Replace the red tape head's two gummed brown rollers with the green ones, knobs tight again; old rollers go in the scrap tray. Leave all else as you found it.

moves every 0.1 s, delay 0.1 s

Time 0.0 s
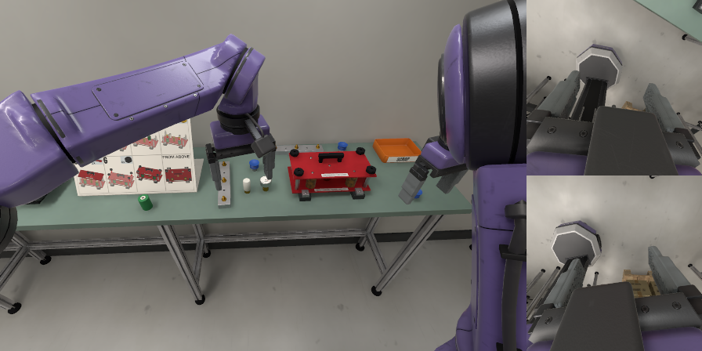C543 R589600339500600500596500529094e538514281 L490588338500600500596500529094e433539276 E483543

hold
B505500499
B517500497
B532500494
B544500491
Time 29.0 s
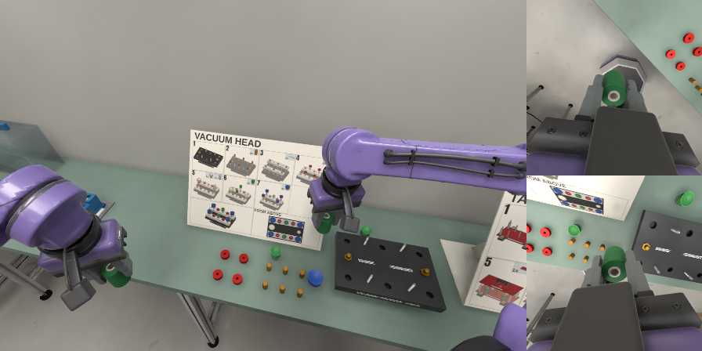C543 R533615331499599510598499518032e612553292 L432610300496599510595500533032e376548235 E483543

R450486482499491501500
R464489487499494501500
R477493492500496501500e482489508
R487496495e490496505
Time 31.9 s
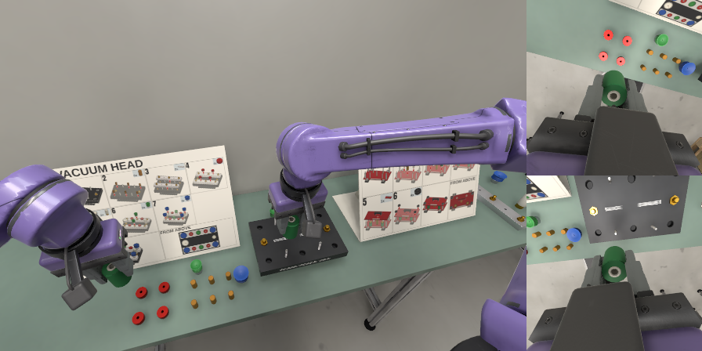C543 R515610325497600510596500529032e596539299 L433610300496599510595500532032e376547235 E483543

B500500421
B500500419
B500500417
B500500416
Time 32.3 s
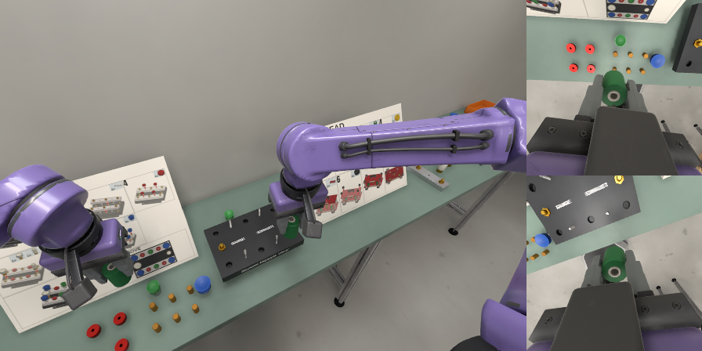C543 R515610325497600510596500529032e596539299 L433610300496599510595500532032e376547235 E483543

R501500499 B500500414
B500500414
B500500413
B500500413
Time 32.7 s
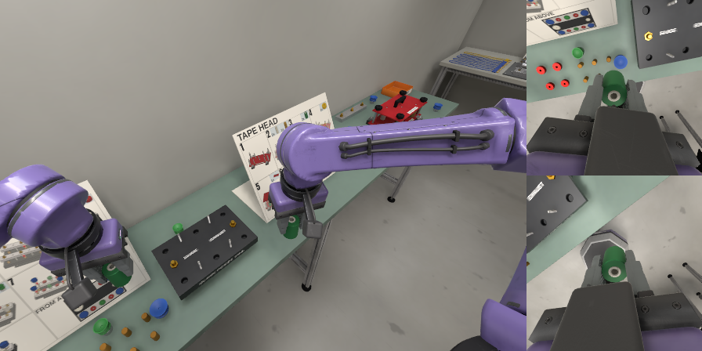C543 R515610325497600510596500529032e596539299 L433610300496599510595500532032e376547235 E483543

B500500412
B500500413
B500500414
B500500415
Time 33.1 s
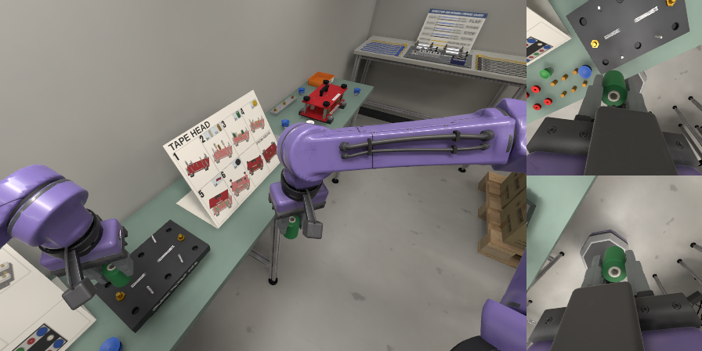C543 R515610325497600510596500529032e596539299 L433610300496599510595500532032e376547235 E483543

B499500416
B499500418
B500500420
B500500422
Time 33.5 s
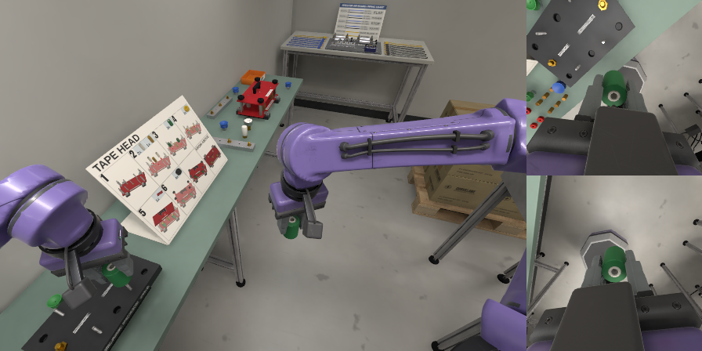C543 R515610325497600510596500529032e596539299 L433610300496599510595500532032e376547235 E483543

B500500425
B500500428
B500500431
B500500435
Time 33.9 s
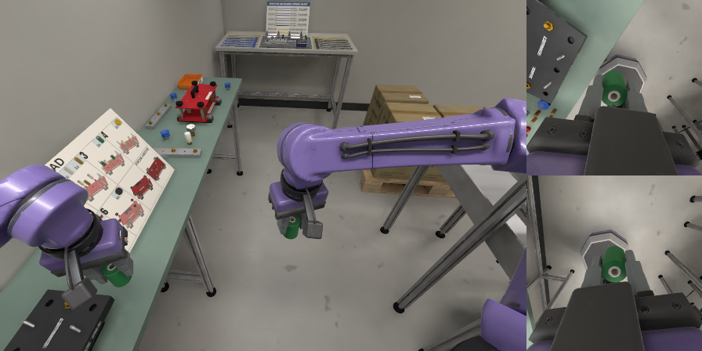C543 R515610325497600510596500529032e596539299 L433610300496599510595500532032e376547235 E483543

B500500438
B500500442
R499499500 B500500446
B500500451
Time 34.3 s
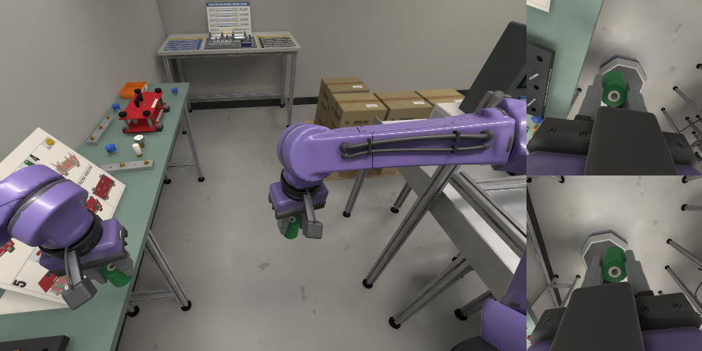C543 R515610325497600510596500529032e596539299 L433610300496599510595500532032e376547235 E483543

B500500455
R499500499 B500500460
B500500464
B500500469
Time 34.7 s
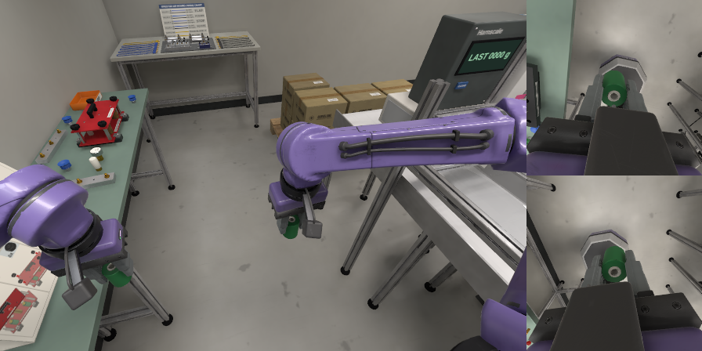C543 R515610325497600510596500529032e596539299 L433610300496599510595500532032e376547235 E483543

L499499499 B500500474
B500500480
B500500485
R499499500 L499500499 B500500490
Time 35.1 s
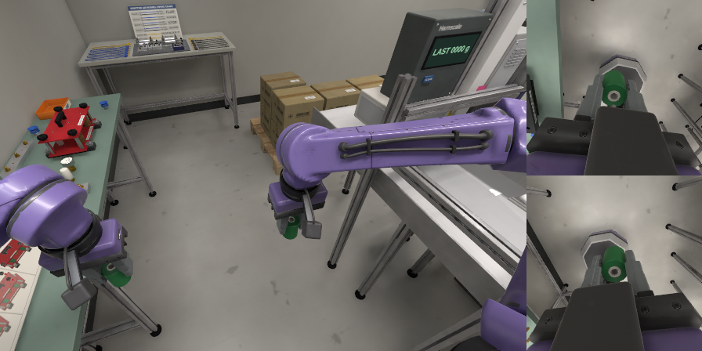C543 R514610325497600510596500529032e596539299 L432610300496599510595500532032e376548235 E483543

B500500495
B501500499
B504500500
B508500500
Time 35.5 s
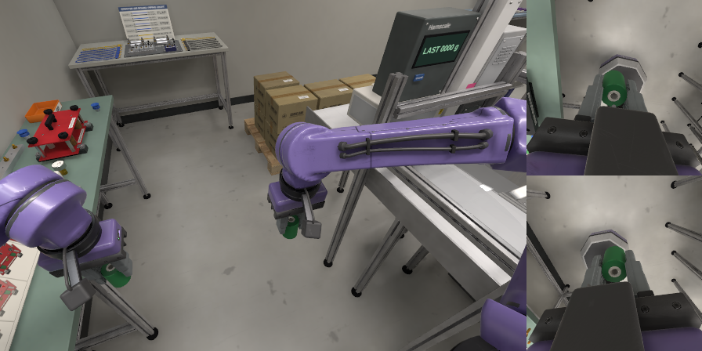C543 R514610325497599510596500529032e596539299 L432610300496599510595500532032e376548235 E483543

B513500500
B517500501
B521500501
B525500501
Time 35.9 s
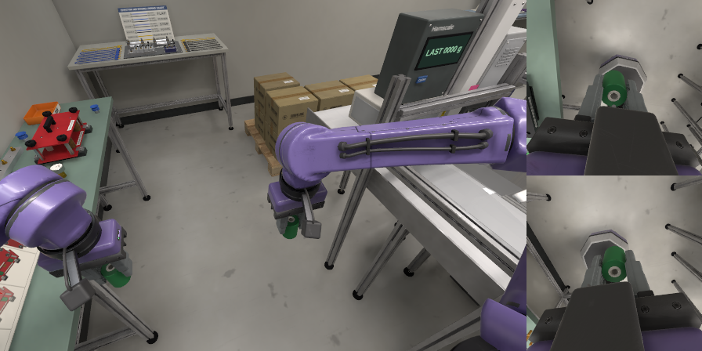C543 R514610325497599510596500529032e595539300 L432610300496599510595500532032e376548235 E483543

B529500500
B532500500
B536500500
B540500500
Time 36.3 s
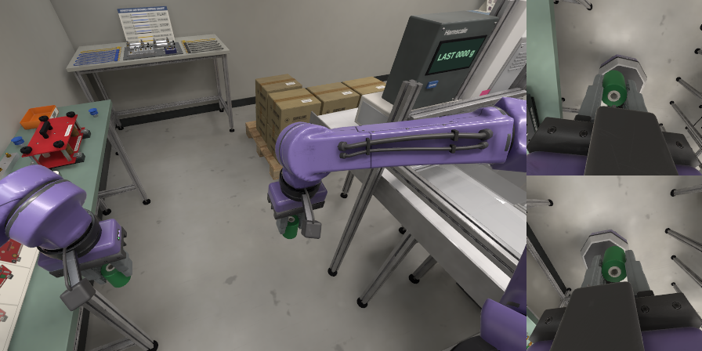C543 R514610325497599510596500529032e596539300 L432610300496599510595500532032e376548235 E483543

B544500500
B547500500
B550500500
B552500500
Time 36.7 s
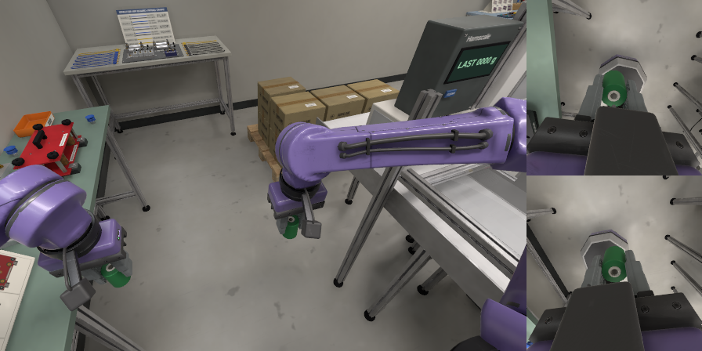C543 R514610325497599510596500529032e596539300 L432610300496599510595500532032e376548235 E483543

B555500499
B559500499
B562500500
B563500500
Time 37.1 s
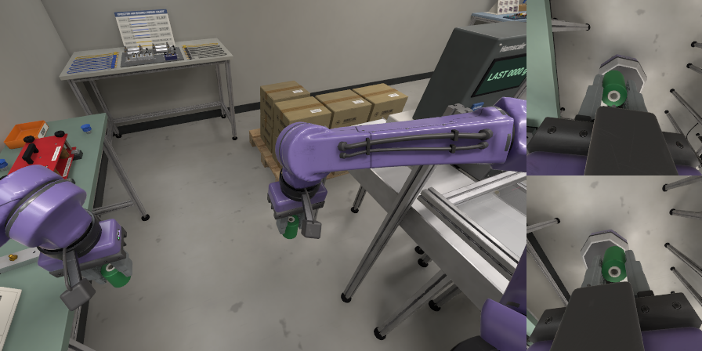C543 R514610325497599510596500529032e595539300 L432610300496599510595500532032e376548235 E483543

B565500500
B568500499
B570500499
B571500499
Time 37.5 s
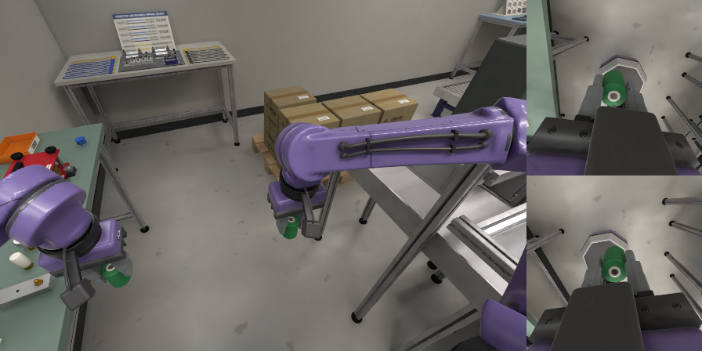C543 R514610325497599510596500529032e596539300 L432610300496599510595500532032e376548235 E483543

B572500500
B574500500
B575500500
B576500500
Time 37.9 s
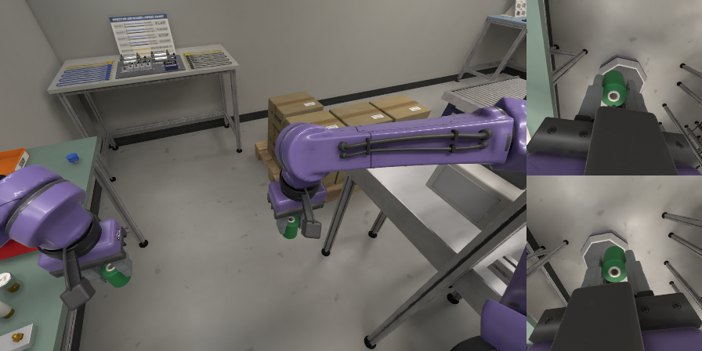C543 R514610325497600510596500529032e596539299 L432610300496599510595500532032e376548235 E483543

B576500499
B576500499
B576500499
B576500500
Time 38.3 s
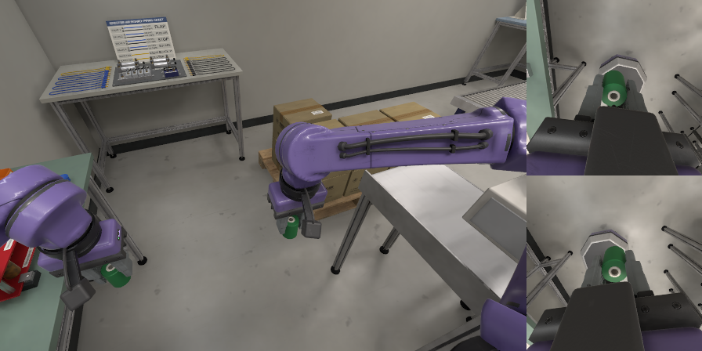C543 R514610325497600510596500529032e596539299 L432610300496599510595500532032e376548234 E483543

B576500500
B575500500
B575500499
B574500499
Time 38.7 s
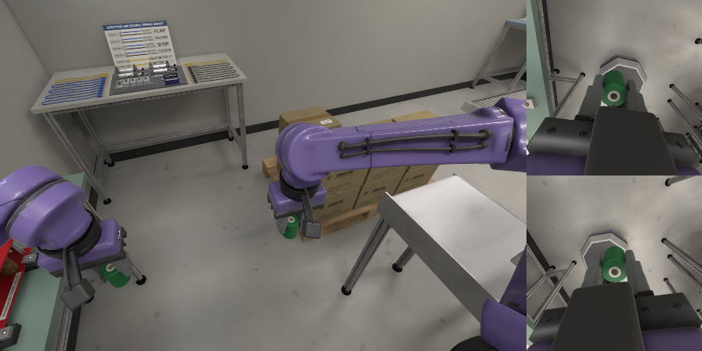C543 R514610325497600510596500529032e596539299 L432610300496599510595500532032e376548234 E483543

B572500499
B570500500
B569500500
B567500500
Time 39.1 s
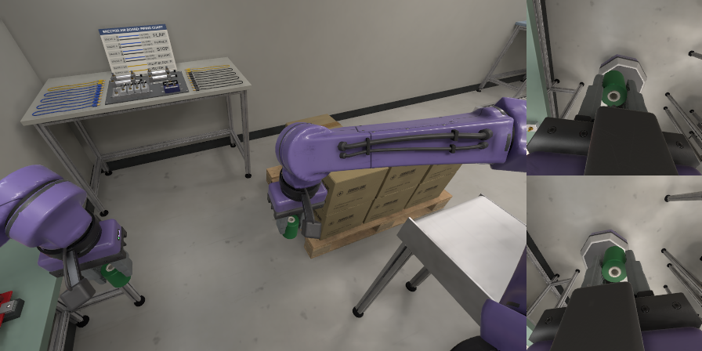C543 R514610325497600510596500529032e596539299 L432610300497599510595500532032e376548234 E483543

B565500500
B563500499
B561500499
B558500500
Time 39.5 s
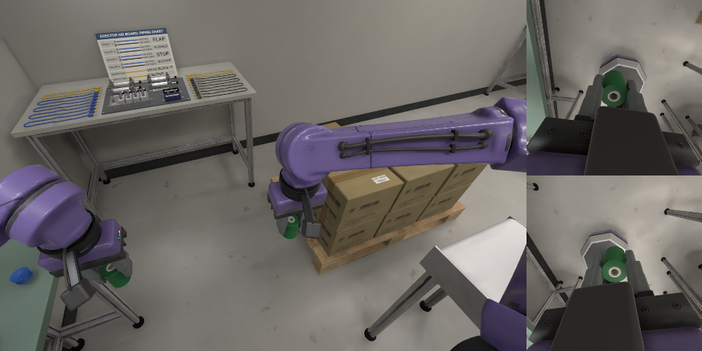C543 R514610325497600510596500529032e596539299 L432610300497599510595500532032e376548234 E483543

B555500500
B552500500
B549500500
B545500500
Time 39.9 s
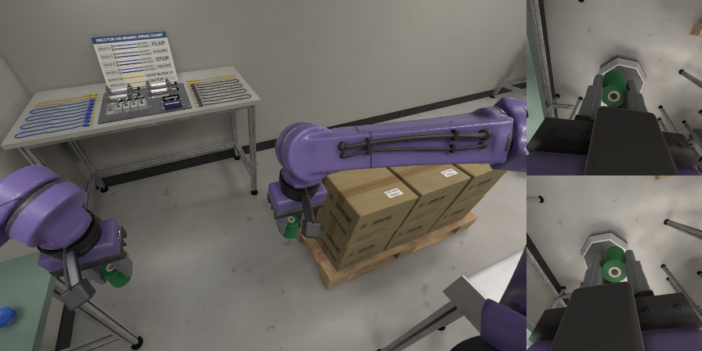C543 R514610325497600509596500529032e596539299 L432610300497599510595500532032e376548234 E483543

B542500499
B539500499
B535500500
R500500499 B531500500
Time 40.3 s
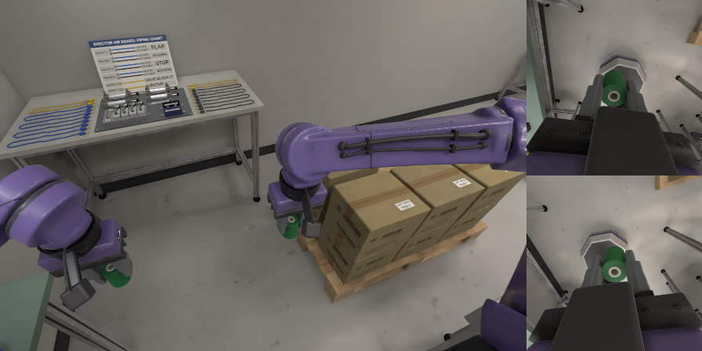C543 R514610325497600510596500529032e596539299 L432610300497599510595500532032e376548234 E483543

B528500500
B524500500
B520500500
B515500500
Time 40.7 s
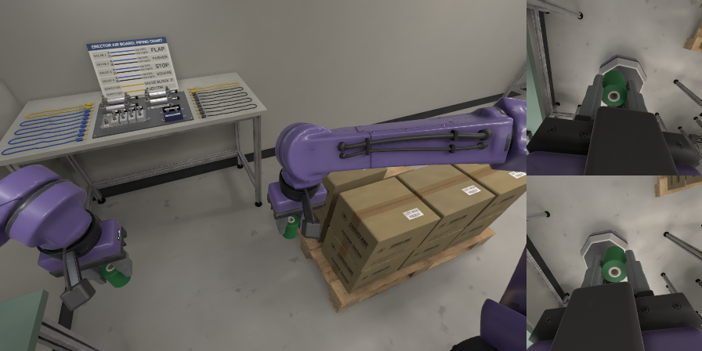C543 R514610325497600509596500529032e596539299 L432610300497599510595500532032e376548234 E483543

B511500500
B507500500
B504500500
B501500502
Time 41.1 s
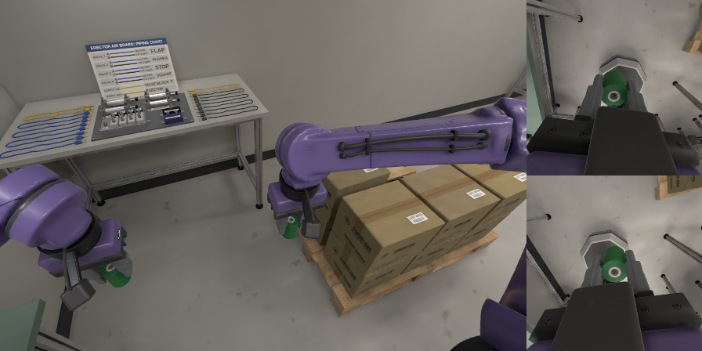C543 R514610325497600509596500529032e596539299 L432610300497599510595500532032e376548234 E483543

B501500508
B502500515
B503500522
B503500528
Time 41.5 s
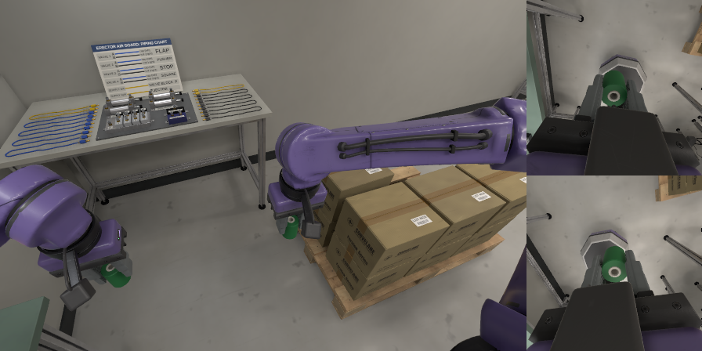C543 R514610325497599510596500529032e595539300 L432610300496599510595500533032e375548235 E483543

L499500500 B504500534
R499499500 B505500540
B506500547
L499500499 B507500552
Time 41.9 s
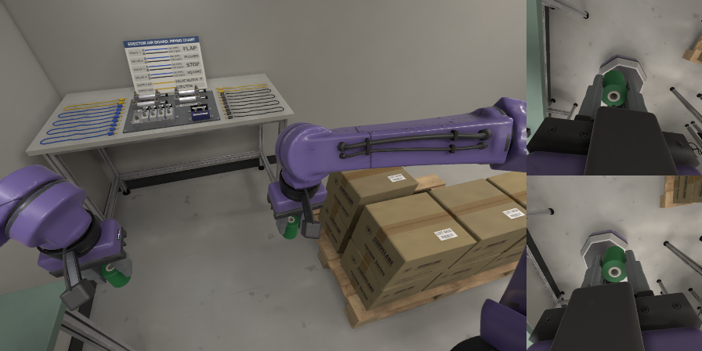C543 R514610325497599510596500529032e595539299 L432610300496599510595500532032e376548235 E483543

R499500500 B508500557
B508500562
B508500567
B509500570
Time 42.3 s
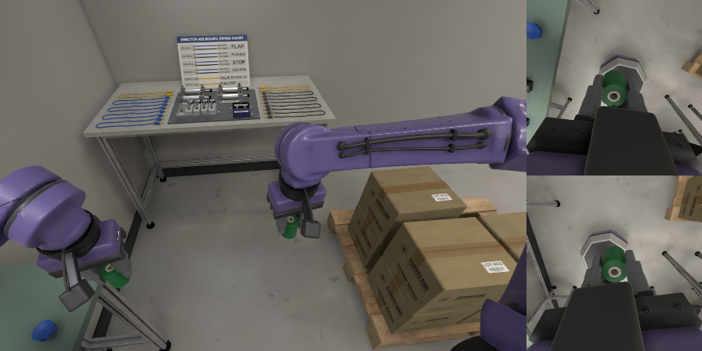C543 R514610325497600509596500529032e593539302 L432610299496599510595500532032e375548231 E483543

B510500574
R499500500 B510500578
R499500500 B511500581
B511500583
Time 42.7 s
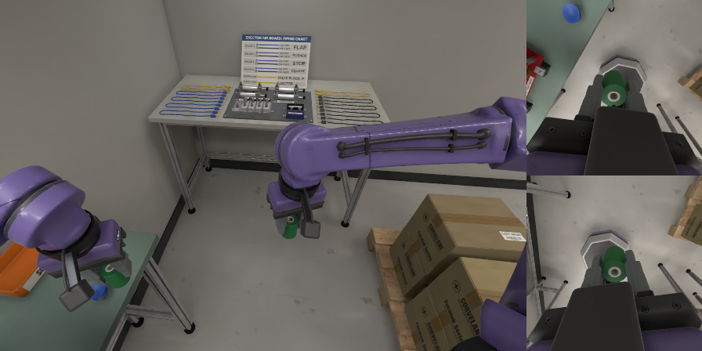C543 R514610325497600510596500529032e595539299 L432610299496599510595500532032e375548234 E483543

B511500585
B511501587
B511501587
B511501587
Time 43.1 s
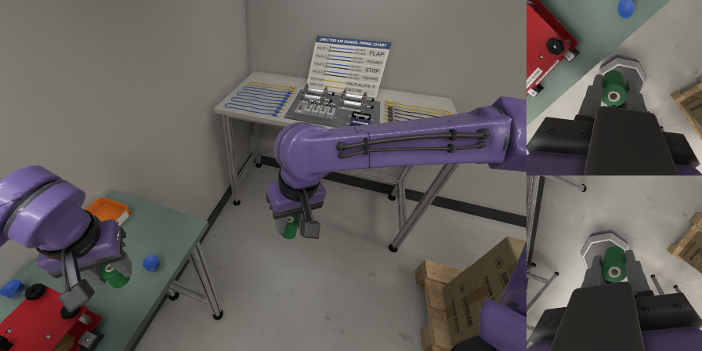C543 R514610325497600510596500529032e595539299 L432610299497599510595500532032e375548234 E483543

B512501586
B512501586
B511501584
B510501582
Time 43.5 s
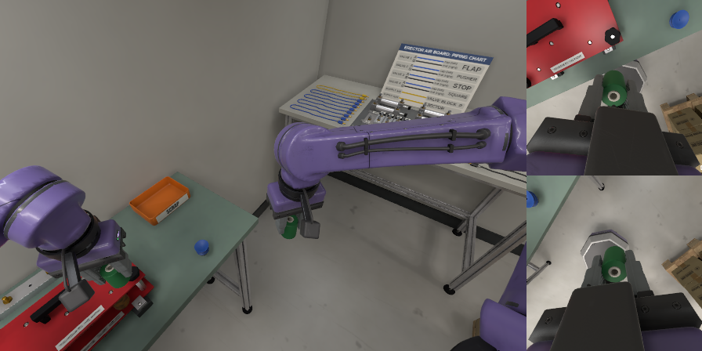C543 R514610325497600509596500529032e592539303 L432610299497599510595500532032e375548231 E483543

B510501579
B510500576
B510500572
B509500569
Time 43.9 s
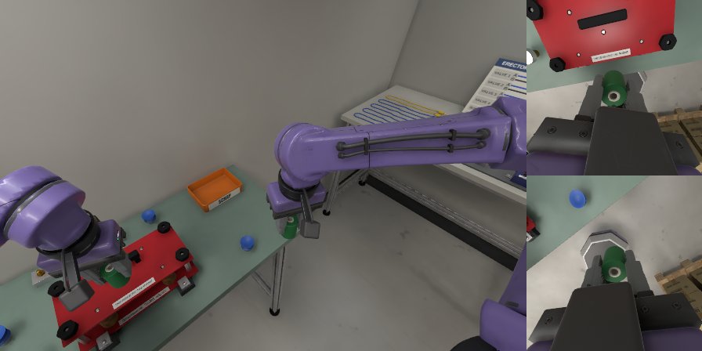C543 R514610325497600510596500529032e595539300 L432610300497599510595500532032e376548234 E483543

B509500564
B508500559
B507500554
B506500549
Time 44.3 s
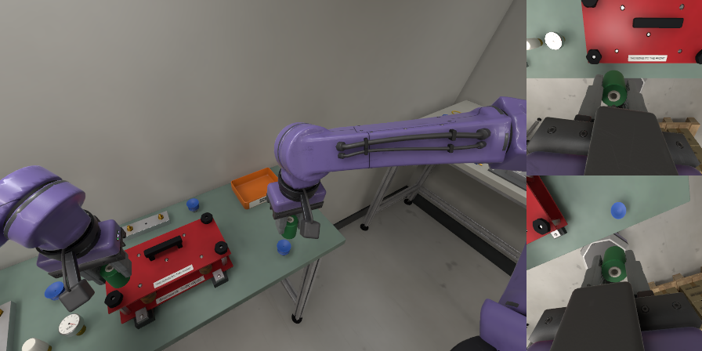C543 R514610325497600510596500529032e595539299 L432610299497599510595500532032e376548234 E483543

B506500542
B505500536
R501500500 B504500530
B503500523
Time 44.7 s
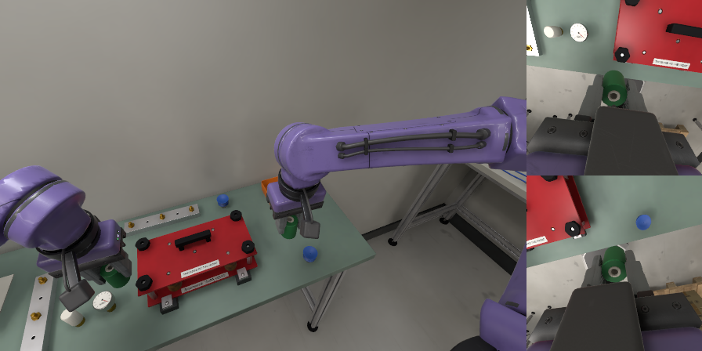C543 R514610325497600510596500529032e595539299 L432610300497599510595500532032e376548234 E483543

L501499500 B503500516
R502499499 B502500510
hold
hold
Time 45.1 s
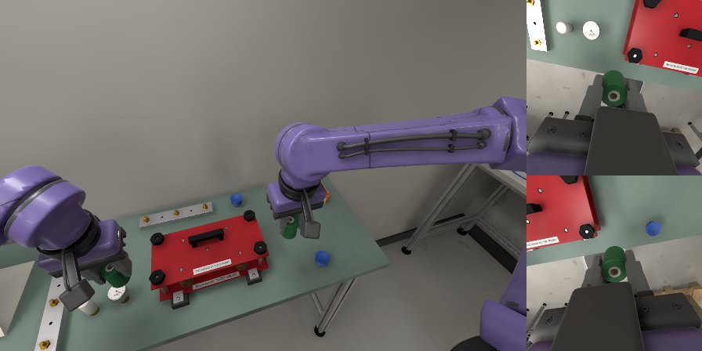C543 R514610325497599510596500529032e595539299 L432610300497599510595500532032e376548234 E483543

L501500500
hold
hold
hold
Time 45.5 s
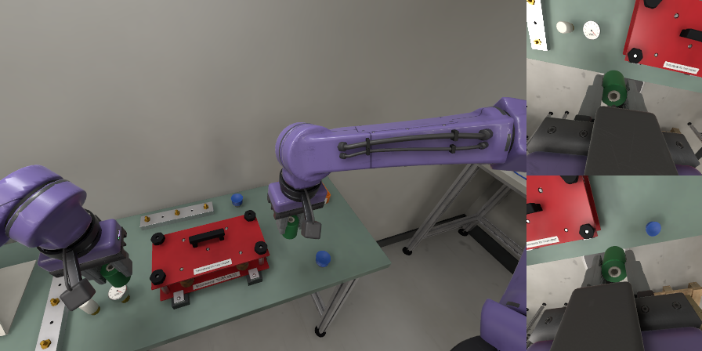C543 R514610325497599510596500529032e595539299 L432610300496599510595500532032e376548235 E483543

hold
R500500500
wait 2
E503501
E520510
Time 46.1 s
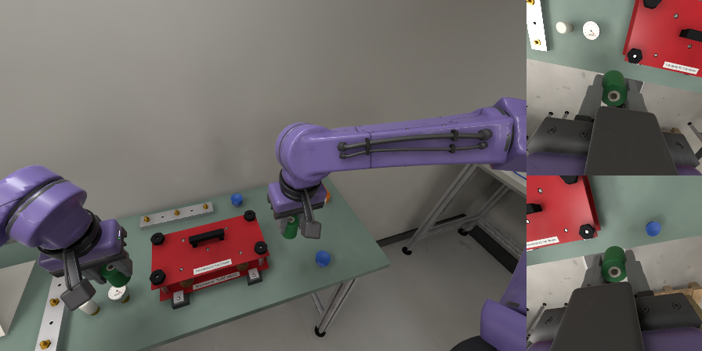C543 R514610325497600510596500529032e596539299 L432610300496599510595500532032e376548235 E483543

E545522
E565532
E564532
E544522
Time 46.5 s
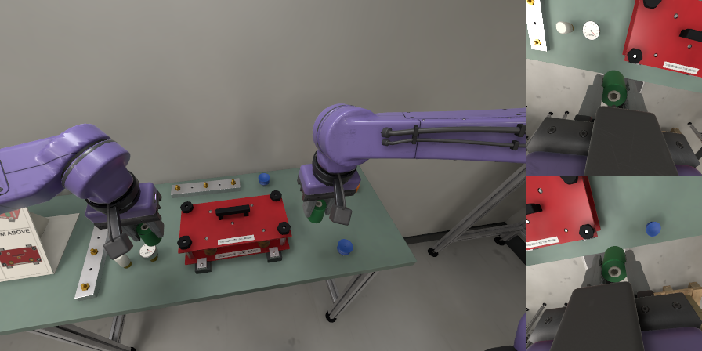C550 R535607321500600510600500508032e609537278 L450607314499599510599500511032e380545263 E496549

hold
hold
hold
hold
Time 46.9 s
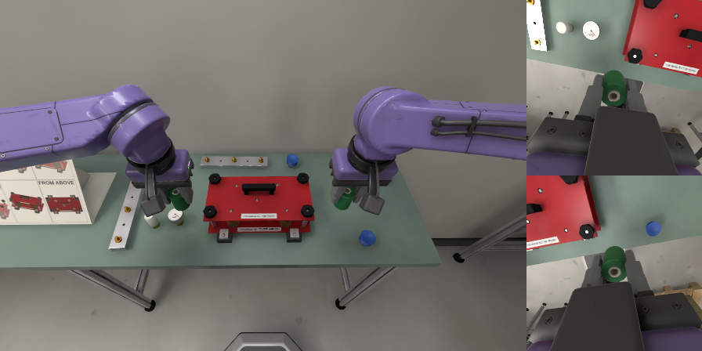C552 R542607318500600510600500500032e612536270 L456607318500599511600500503032e383544273 E500552

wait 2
R506504507 L509504496
R513510516 L519510491500501500500
R523517528 L533518485
R531524538 L544523481500502500500
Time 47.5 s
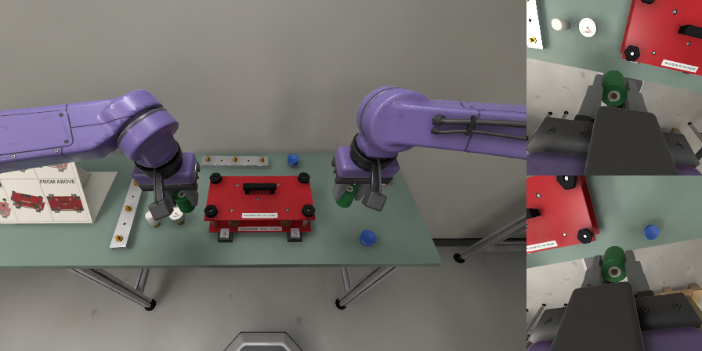C552 R545608321500600510600500500032e613537270 L460609317499599511600500503032e385544274 E500552

R536529544e508523510 L551529479
R536534544e506525512 L551534478500502499500
R527544534e504525513 L539545483
R517555521501499500500e501524514 L524555488
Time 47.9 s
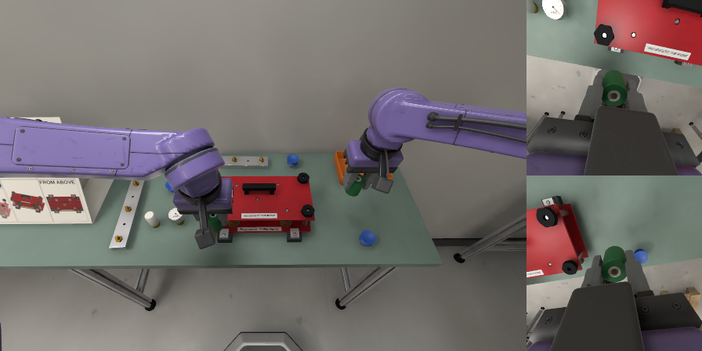C552 R555618335500600509600500500032e615544273 L476619310499599511600501501032e395543285 E500552

R507563509e499524516 L510563494
R502565503e498525516 L503565497
R500559500 L500559499
R500550500 L500549499
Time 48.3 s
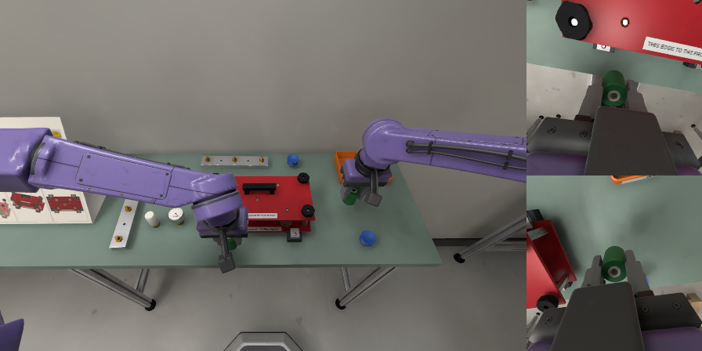C552 R559639339500600509600500500032e615552279 L480639308500599510600500501032e403550294 E500552

R500536499 L500535499
R499525499 L499524499
R499516499 L499516499
R499512499 L499513499
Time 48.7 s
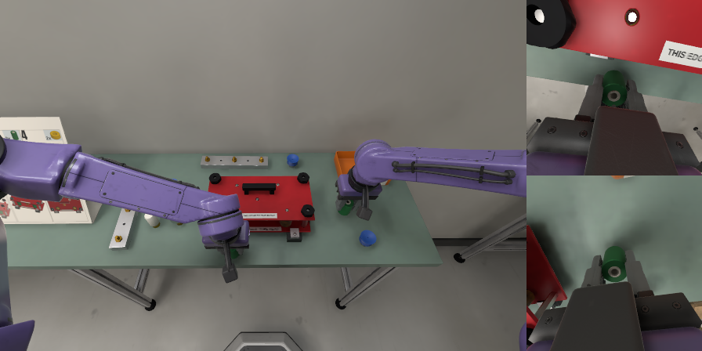C552 R559651339500600510600500501032e613557282 L480651308500599511600500500032e406557298 E500552

R500508499
hold
hold
L500500500
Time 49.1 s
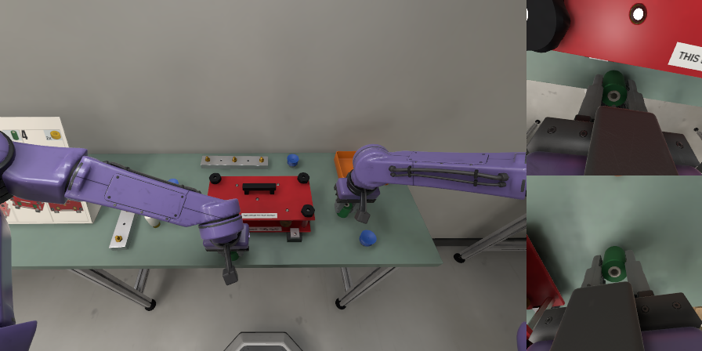C552 R559654339500599510600500501032e612558283 L480653308500599511600500501032e406559298 E500552

hold
hold
R500500500500500500514 L500500500500500500514
hold
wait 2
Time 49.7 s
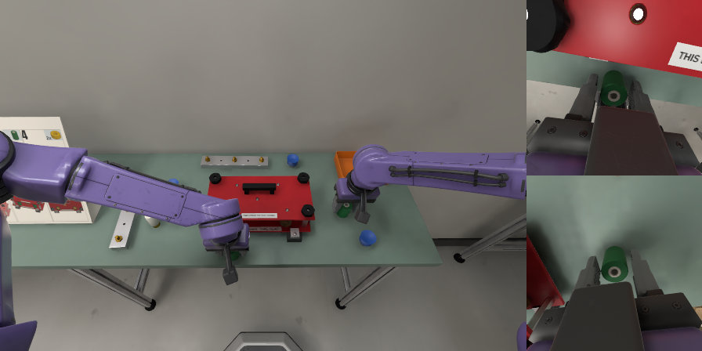C552 R559654339500599510600500501046e612558283 L480653308500599510600500501046e406559299 E500552

R500495500 L500496500
R500486500 L500489500
R499474500e505492492 L500479500
R499461500e506488489 L500469500
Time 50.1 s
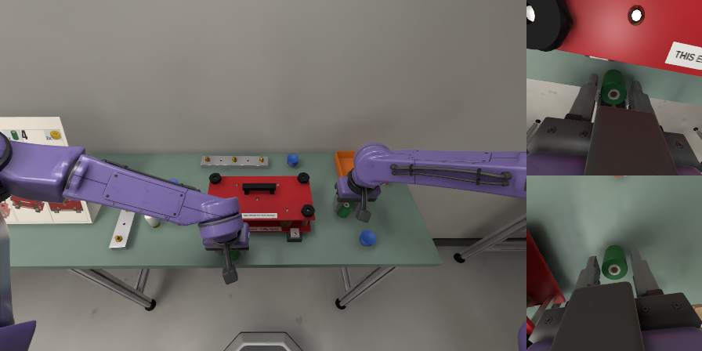C552 R559651339500599510600500501046e613557283 L480652308500599510600500500046e406558298 E500552

R500453500e507485486 L500462499
R500448500e505482486 L500458500
R499447499499507500500e502479487 L500456500499501500500
R496446498498518500500e496474490 L500455500
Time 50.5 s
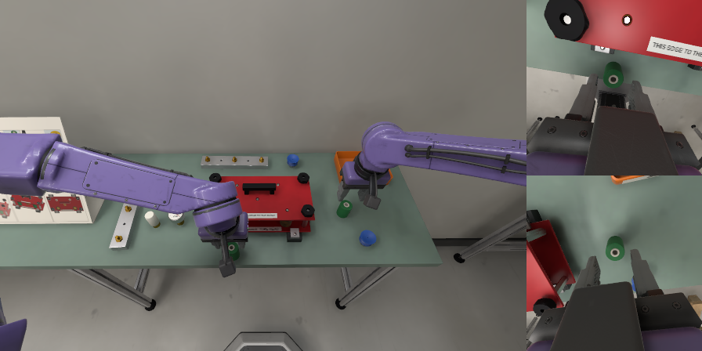C552 R559636339500599510600500500046e615553279 L480639308500599511600500500046e404552295 E500552

R485454493497530500504e486470498 L497458504498505500503
R468470485496540501500e474466507 L491463511497510501500
R452486479496546501503e464466514 L483472522496514501503
R444496475496548502500e457467517 L475484531495515501500
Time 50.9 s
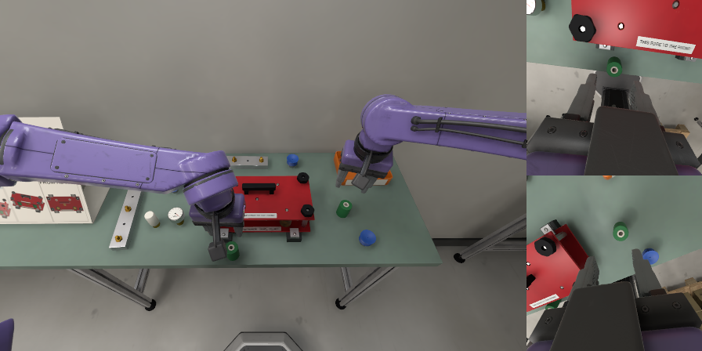C552 R552622336502600507594501466053e611543277 L478625310500600508600500493053e400546291 E500552

R442500475496547502500e455470516 L471495537495515501503
R444503476496546503500e455474514 L472501537495515501500
R455508480497542503500e461481511 L478506530496513501500
R470514486498534503500e472489509 L486510519497510501500
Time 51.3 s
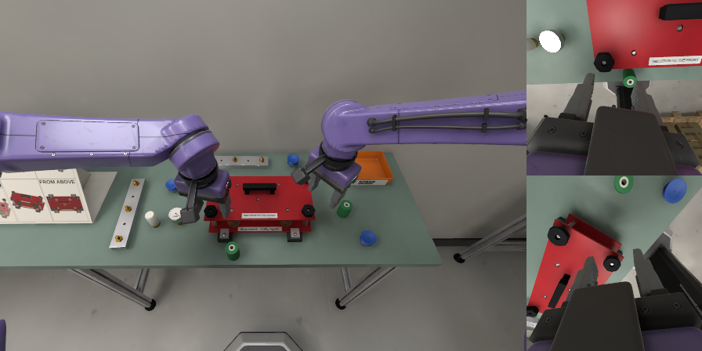C552 R534622328502600502563500422053e597533282 L470623321501600502597500476056e396546287 E500552

R485515493499524503503e484496506 L493511509498507501500
Re493499504 L497508504
R499505499500505501500
L500501500
